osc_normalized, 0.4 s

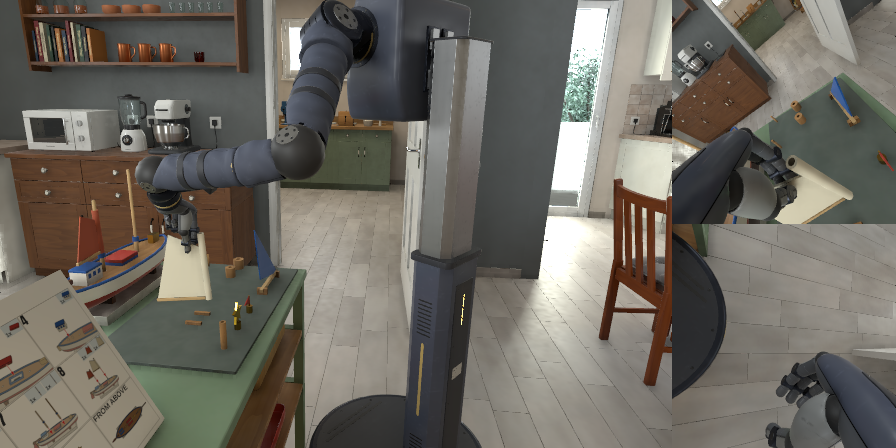R 88 -339 577, -56 -15 -81, 83 -6 -56, 31, tips 15 24 124, 21 70 125, 4 70 125, -12 70 122, -28 73 110. L 285 472 944, 4 -5 -100, -70 71 -6, 0, tips 15 -40 124, 24 -53 125, 7 -54 125, -9 -41 57, -21 -40 52. Base. Camera -662 956 1286, 67 -69 -27, -72 -70 1

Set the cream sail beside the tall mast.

[0.000, 0.000, 0.000, 0.000, 0.000, 0.000, 0.35, 0.000, 0.000, 0.000, 0.000, 0.000, 0.000, 0.000, 0.000, 0.000, 0.000, 0.000, 0.000, 0.000, 0.000, 0.000, 0.355, 0.029, 0.364, 0.012, 0.007, 0.438, 1.00, 0.000, 0.000, 0.000, 0.000, 0.000, 0.000, 0.000, 0.000, 0.000, -0.004, -0.013, -0.010, -0.003, -0.008, -0.003, 0.000, 0.000, 0.000]
